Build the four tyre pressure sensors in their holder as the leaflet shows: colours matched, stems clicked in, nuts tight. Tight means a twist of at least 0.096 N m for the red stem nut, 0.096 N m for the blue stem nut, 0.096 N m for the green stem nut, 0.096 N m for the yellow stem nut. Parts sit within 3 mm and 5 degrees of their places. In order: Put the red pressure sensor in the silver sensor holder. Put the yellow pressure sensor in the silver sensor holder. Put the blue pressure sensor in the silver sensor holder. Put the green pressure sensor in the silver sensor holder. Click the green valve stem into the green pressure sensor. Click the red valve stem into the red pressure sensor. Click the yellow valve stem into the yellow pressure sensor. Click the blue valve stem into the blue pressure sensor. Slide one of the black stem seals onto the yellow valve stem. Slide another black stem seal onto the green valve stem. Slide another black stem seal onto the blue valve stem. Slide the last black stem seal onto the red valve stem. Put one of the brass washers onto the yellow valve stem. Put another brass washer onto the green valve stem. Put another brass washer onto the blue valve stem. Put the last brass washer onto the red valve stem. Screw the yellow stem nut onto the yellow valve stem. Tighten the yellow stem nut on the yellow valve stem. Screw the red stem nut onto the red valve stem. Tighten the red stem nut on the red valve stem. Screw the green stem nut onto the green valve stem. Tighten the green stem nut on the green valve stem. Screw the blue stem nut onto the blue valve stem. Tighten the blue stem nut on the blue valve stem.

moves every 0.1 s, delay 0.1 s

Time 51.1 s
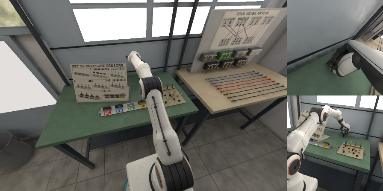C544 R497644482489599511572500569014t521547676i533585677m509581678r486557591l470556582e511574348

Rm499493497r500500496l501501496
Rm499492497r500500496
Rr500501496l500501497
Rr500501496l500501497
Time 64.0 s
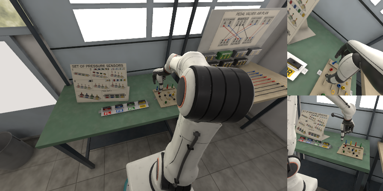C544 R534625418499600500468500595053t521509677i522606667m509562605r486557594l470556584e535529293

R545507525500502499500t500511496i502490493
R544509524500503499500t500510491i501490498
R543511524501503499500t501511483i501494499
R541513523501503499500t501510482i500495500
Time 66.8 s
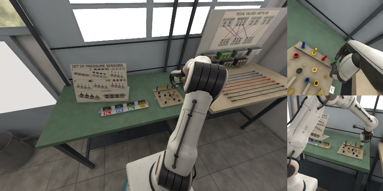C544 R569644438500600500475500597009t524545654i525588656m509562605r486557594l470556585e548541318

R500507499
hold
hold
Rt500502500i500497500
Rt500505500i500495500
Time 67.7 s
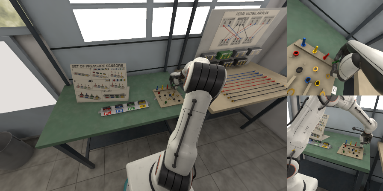C544 R569646438500600500475500597000t524550654i526582657m509562605r486557594l470556585e549542319

Rt500503500i500495500
Rt500503500i500495500
Rt500501499i500498498r500500499
Rt501504497i501495496m500500496r500501496l500500497
Rt501507496i502493495m500499495r500500496l500500496
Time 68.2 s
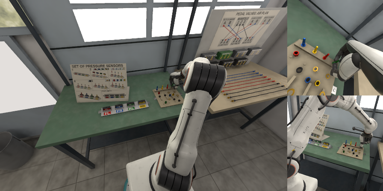C544 R569646438500600500475500597000t524551655i526579657m509562605r486557594l470556584e549542319

Rm500500495r500500496l501500496
Rt501508497i501492496m500500495r500500496l501501496
Ri501492497m500500495r500500496
Rm500500496r500501496l501501497
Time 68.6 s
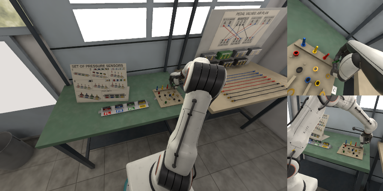C544 R569646438500600500475500597000t525553653i526578656m509562598r486557588l470556579e549542319

Rm500500496r500501496l500501497
Rm500500496r500501496l500501497
R499497499
R499490498m500501496r499501497l500501497
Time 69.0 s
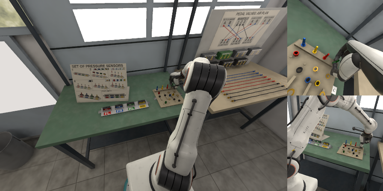C544 R569646438500600500475500597000t525553654i527578656m509562593r486558583l470558575e549542319

R498481497
R490472493
R480466488m500502499r500502498l500501499
R470464482
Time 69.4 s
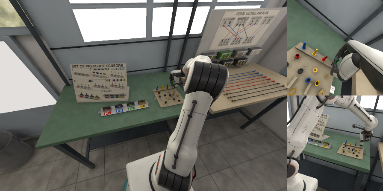C544 R566638437500600501475499597000t525553654i526578657m509563590r486558581l469559573e545538313

R465466479
R461470477
R458474475
R457478474
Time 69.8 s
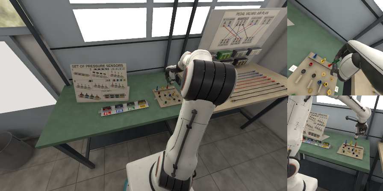C544 R551624428501600501475499597000t525553654i526578657m509564589r486560580l469560572e537531298

R456482474
R454486473
R454490473
R453494473499499501500
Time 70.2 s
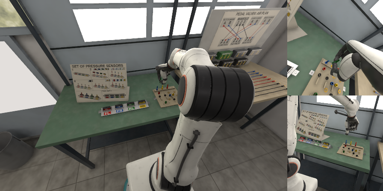C544 R532617416501600501475499597000t525553654i526578657m509564589r486560580l469560572e532527284

R453498472
R453503472
R454507473
R455512474
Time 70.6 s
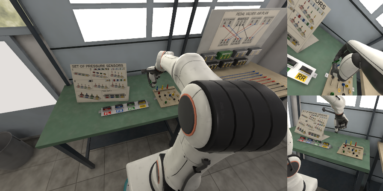C544 R511617405501600501475499597000t525553654i526578657m509564589r486560580l469560572e531527273

R456516474
R457520475
R459523476
R462526477
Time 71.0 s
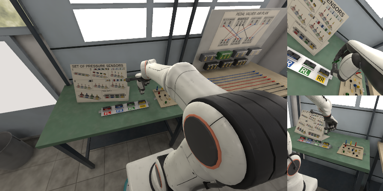C544 R492625394501600501475499597000t525553654i526578657m509564589r486560580l469560572e532527269

R466526479
R474522484
R482517489
R491509494
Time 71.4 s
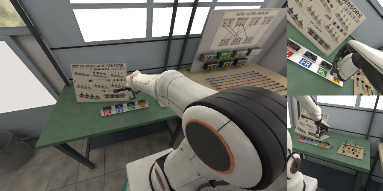C544 R479635386501600501475499597000t525553654i526578657m509564589r486560580l469560572e532527271

hold
R501499500
hold
hold
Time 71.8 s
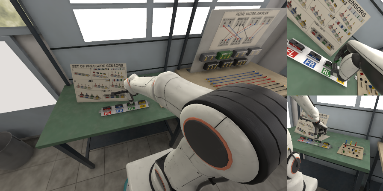C544 R478637385500600501475500597000t525553654i526578657m509564589r486560580l469560572e532527271

hold
R501500500
R502500501
hold
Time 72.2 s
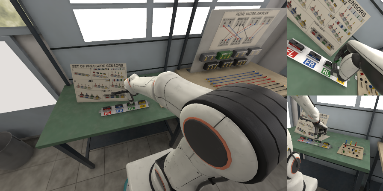C544 R478637385500600500475500597000t525553654i526578657m509564589r486560580l469560572e532527272

hold
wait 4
R501502499503500501500
R501504499505500502500
R501506498504500502500
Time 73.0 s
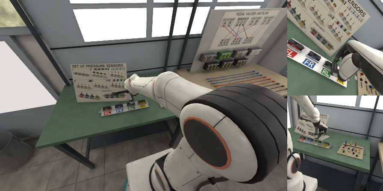C544 R478638385499600503475497597000t525553654i526578657m509564589r486560580l469560572e532527270

R501507499503500501500
R501507500
R500506500
R501507499
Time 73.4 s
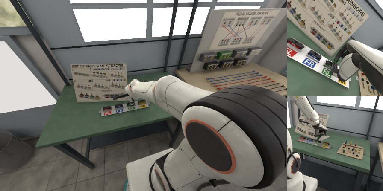C544 R478640386498600507475493597000t525553653i527578657m509564589r486560580l469560572e532527271

R501509499
R501511500
R501512500
R502512499
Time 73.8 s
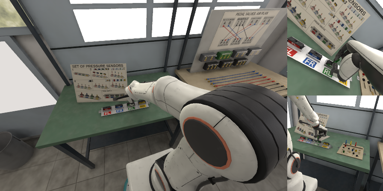C544 R478642386498600507475492596000t524552653i527577655m509564589r486560580l469560572e531527272

R502513499
hold
R502510499
hold
hold
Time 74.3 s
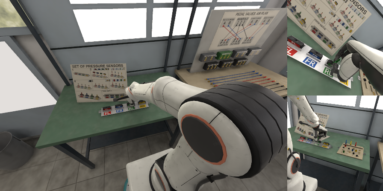C544 R477643386497600508475492596000t524552652i527577655m509564589r486560580l469560572e531527273

R502503499
R502498499t501506499i501495498r500501500
R501498500t500502499i500498499
R501499500t500499499i500500499r500499500
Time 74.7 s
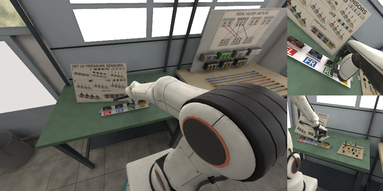C544 R478642385498600507475493597000t524552653i527578656m509564589r486561580l469560572e531527272

Rt500498499i500501499r500499500
Rt500498499i500501499
Rt500498500i500502500
Rt500494501i499507500m500499502r500500502l500499502
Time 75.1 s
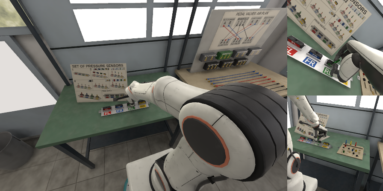C544 R478643385498600507475493597001t524549652i526580655m509564589r486560580l469560572e531527272

Ri499508501m500499508r500497504l500500504
Rt501497501m500499508r500498508l500498505
Ri499503501m500500509l501497508
Rt500501501m499499508r500500504
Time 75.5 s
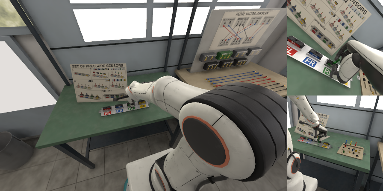C544 R478643385498600507475493597009t524545654i525587656m509563598r486557587l469557578e531527272

Rt500500501m499499507r500500503l500500504
Rr500500503l501500503
Rm500500502
Rr500500503
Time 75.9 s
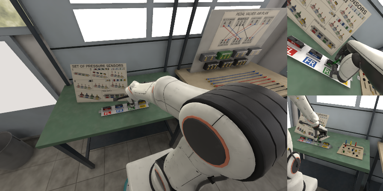C544 R478643385498600507475493597009t524545655i525589656m509562604r486557591l470556584e531527272

R501498500m500500501r500500503l500499501
R501490500
R501479500
R504469502
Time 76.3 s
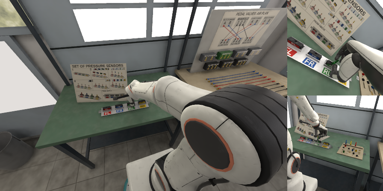C544 R478638386498600507475493597009t524545655i525589656m509561605r486557594l469555585e533527269

R510464505
R523469514499500500500
R536480522498500499500
R543490527
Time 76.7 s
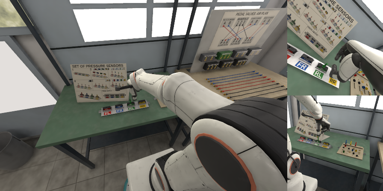C544 R487626391498600506475494597009t524545655i525589656m509561605r486557594l469555585e533527266

R544494527
R545497528499500499500
R545499527
R545501527
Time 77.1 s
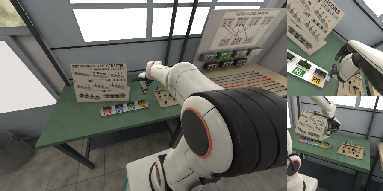C544 R506624403498600503474496597009t524545655i525589656m509561605r486557594l469555585e531527274

R545502527500501499500
R545504527
R544506526500500499500
R544508526499500499500
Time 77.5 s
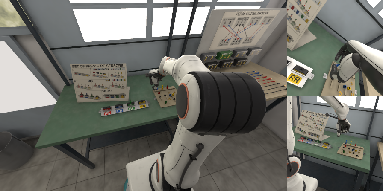C544 R525626415498600502474497597009t524545655i525589656m509561605r486557594l469555585e532528286

R543509527
R542511526500501499500
R542511525
R541512524500500499500
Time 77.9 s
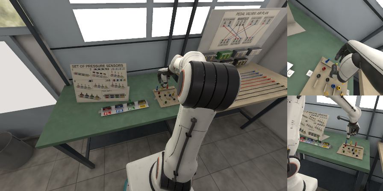C544 R544630427498600500475499597009t524545655i525589656m509561605r486557594l469555585e537532301

R536512522
R529510517
R520507511501501499500
R509502505
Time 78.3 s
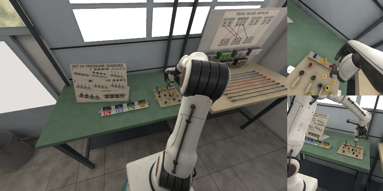C544 R557635435499600499475500597009t524545655i525589656m509561605r486557594l469555585e543536311

R502500501
hold
hold
hold
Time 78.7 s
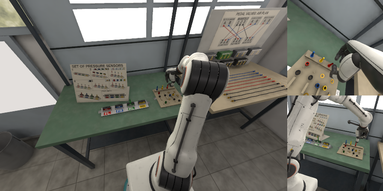C544 R557635435499600500475500597009t524545655i525589656m509561605r486557594l469555585e543537312

hold
R499498499
R498498498
hold
hold
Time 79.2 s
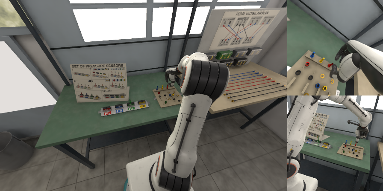C544 R557635435499600500475500597009t524545655i525589656m509561605r486557594l469555585e543536311

hold
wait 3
R500505499
R500512500
R500519499
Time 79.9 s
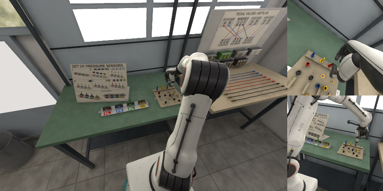C544 R557637435499600500475500597009t524545655i525589656m509561605r486557594l469555585e543537312

R500520499
R500518499
R500514499
R500507499
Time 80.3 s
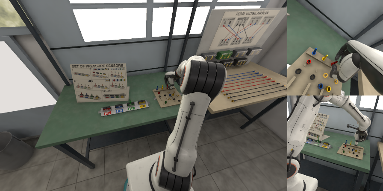C544 R557645435499600500475500597009t524545655i525589656m509561605r486557594l469555585e544538315

hold
hold
Rt500503500i500498500
Rt500505500i500495500
hold
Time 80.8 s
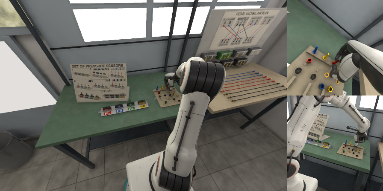C544 R557647435499600500475500597007t524546655i525588656m509561605r486557594l469555585e544539315

Rt500503500i501495500
Rt500502500i501495500
Rt500502500i501495500
Rt500503500i500495500
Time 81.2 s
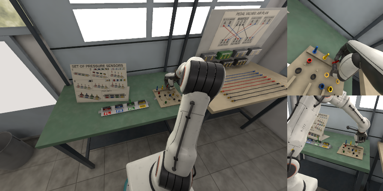C544 R557647435499600500475500597000t525550655i526582657m509561605r486557594l469555585e544539315

Rt500504500i500495500
Rt500499500i500499500
Rt500502498i500497498m500500499r499500499l501500499
Rt501506496i501494496m500500496r500500496l501501496
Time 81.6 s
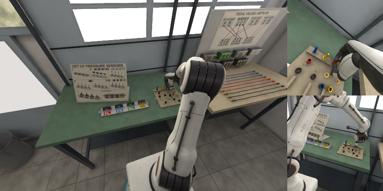C544 R557646435499600500475500597000t524551655i526580657m509561605r486557594l469555585e544538315

Rt501509495i501492495m500500495
Rt501508497m500500495r500500496l501501496
Rt501508497i502492496m500500495r500500496l501501496
Rm500500496r500500496
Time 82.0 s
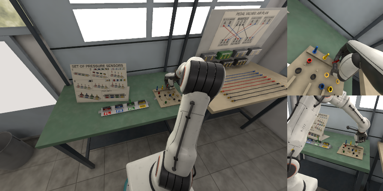C544 R557647435499600500475500597000t525553654i526578656m509562599r486557589l470556580e544539315

Rm500500496r500501496l500501497
Rm500500496r499501496l500501497
R500497499
R500490498m500500496r499501496l500501497
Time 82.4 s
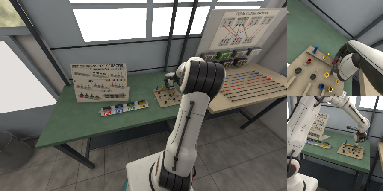C544 R557647435499600500475500597000t525553654i527578656m509562594r486558584l470558576e544538315

R498481497500501500500
R490473488500505500500m500501497l500501497
R481471478500508500500m500502498r500502498
R472473471500509500500
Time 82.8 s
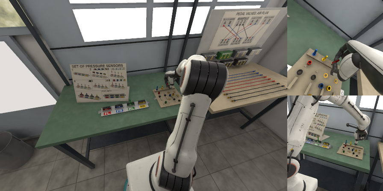C544 R554638432499600500480499598000t525553654i527578656m509562590r486559581l469559573e540534306

R465477469499509499500
R458481468499509500500
R455484469499508500500
R454488471499506500500
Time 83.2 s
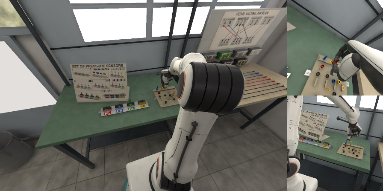C544 R539629419499600501494499600000t525553654i527578656m509564589r486560580l469559572e532528288

R453490474499505500500
R451492475499504500500
R450494475498503500500
R450496477498502501500
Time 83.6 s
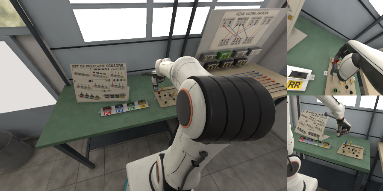C544 R518625408500600501502499600000t525553654i527578656m509564589r486560580l469559572e530527276

R449497478499501501500
R449499479
R449500479
R449502480499498501500
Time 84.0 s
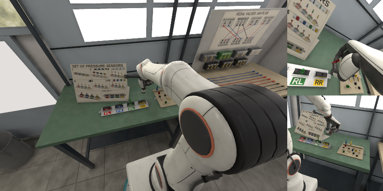C544 R497624399501600501504499600000t525553654i527578656m509564589r486560580l469559572e531527272

R449503480499497501500
R449505481498496501500
R449506482499495501500
R450508481499494501500
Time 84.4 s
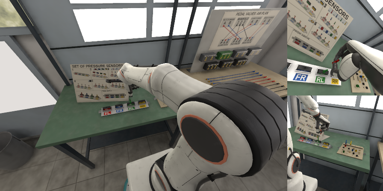C544 R474625390501600501500499600000t525553654i527578656m509564589r486560580l469559572e530527275

R450510480499493502500
R450512481499492502500
R451513481499491501500
R455515480499491501500
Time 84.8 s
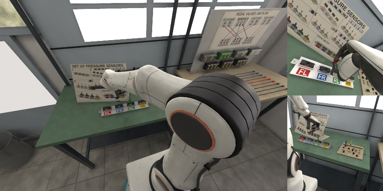C544 R452630382500600501489499599000t525553654i527578656m509564589r486560580l469559572e525527280

R459516480499490502500
R468514484500491502500
R479510489500494501500
R490506494
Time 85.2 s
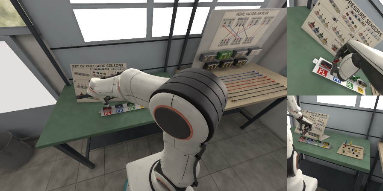C544 R436636375500600501477499597000t525553654i527578656m509564589r486560580l469559572e519528283

hold
hold
R501499500499499501500
hold
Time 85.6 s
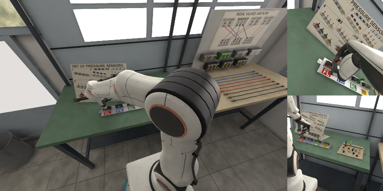C544 R434637374500600500475500597000t525553654i527578656m509564589r486560580l469559572e519528283

R501499500500500501500
hold
hold
hold
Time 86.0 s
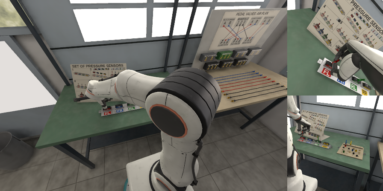C544 R434637374499600500475500597000t525553654i527578656m509564589r486560580l469559572e519528283

hold
R502499500
R503499500
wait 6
R502502500503500500500
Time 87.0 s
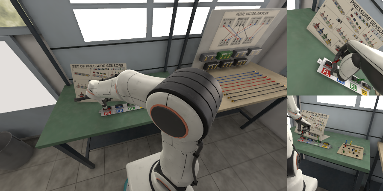C544 R435637374499600500475500597000t525553654i527578656m509564589r486560580l469559572e519528283

R502506500505500500500
R501507500t502508497r500501499
R501506500
R501506500
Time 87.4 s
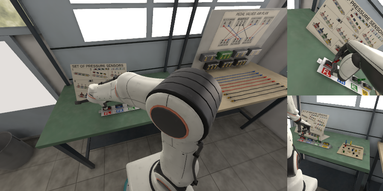C544 R435640374499600505475495597000t525553654i527578656m509564589r486560579l469559572e519528283

R502506500
R502507500
R502508499
R501510499500500500500
